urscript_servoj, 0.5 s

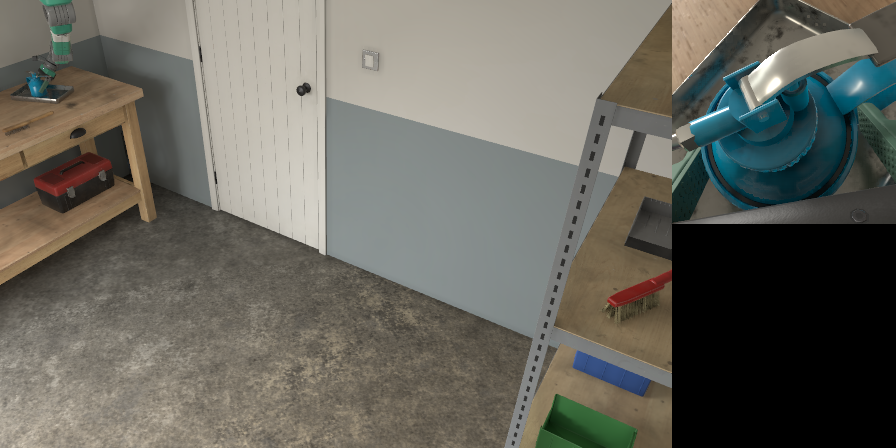R joints -20 38 10 40 35 -89 73, 489 297 256, -29 61 -74, 90 44 0, 104. Torso joints 380. Base. Camera -2999 -575 1607, 80 -18 -57, -22 -98 1
servoj([-0.3504, 0.6687, 0.1707, 0.6903, 0.6112, -1.5476, 1.2683])
rq_move(13)
set_torso([0.380])
set_base([0.000, 0.000, 0.0000])

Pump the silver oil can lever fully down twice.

servoj([-0.3313, 0.6599, 0.1715, 0.7534, 0.6077, -1.6053, 1.2839])
set_base([0.000, 0.000, 0.0001])
